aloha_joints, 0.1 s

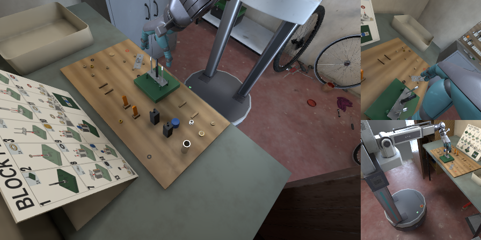R joints 3 86 113 -35 -90 96, 643 -135 965, 1 2 -100, -13 -99 -3, 93, tips 15 -9 122, 24 102 119, 6 101 123, -8 32 78, -18 32 70. Torso joints 705. Base. Camera 989 153 1325, -46 -21 -86, -57 82 11
[0.047, 1.509, 0.113, -0.617, -1.565, 1.681, 1.00, 0.015, -0.009, 0.122, 0.024, 0.102, 0.119, 0.006, 0.101, 0.123, -0.008, 0.032, 0.078, -0.018, 0.032, 0.070, 0.705, 0.000, 0.000, 0.000]

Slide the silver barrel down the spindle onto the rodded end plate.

[0.022, 1.521, 0.122, -0.616, -1.587, 1.691, 0.85, 0.015, 0.001, 0.122, 0.024, 0.093, 0.123, 0.006, 0.091, 0.123, -0.008, 0.031, 0.077, -0.018, 0.033, 0.071, 0.705, 0.000, 0.000, 0.000]
